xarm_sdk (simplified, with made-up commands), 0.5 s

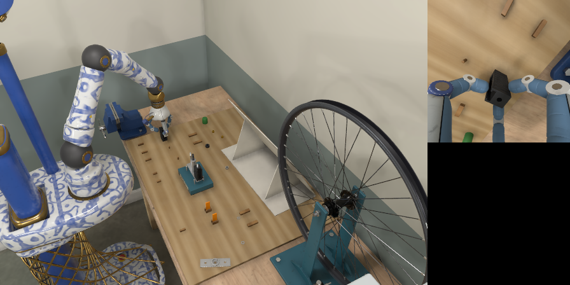R 430 214 59, 0 -1 -100, 0 100 -1, 34, tips 0 -25 132, 22 12 133, -22 12 133. Base. Camera 127 -1099 1140, 29 69 -66, 90 -42 -4
arm.set_servo_cartesian([430.5, 213.8, 59.0, -179.6, 0.0, -179.8])
arm.set_gripper_position(205)
arm.move_thumb(0.0, -25.3, 132.4)
arm.move_index(21.8, 12.4, 132.6)
arm.move_middle(-21.8, 12.2, 132.7)
base.move(0.0, 0.0, 0.0)

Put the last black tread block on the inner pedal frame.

arm.set_gripper_position(153)
arm.move_thumb(0.0, -18.7, 132.5)
arm.move_index(18.9, 11.4, 132.5)
arm.move_middle(-18.6, 10.6, 132.1)
base.move(0.0, 0.1, 0.0)
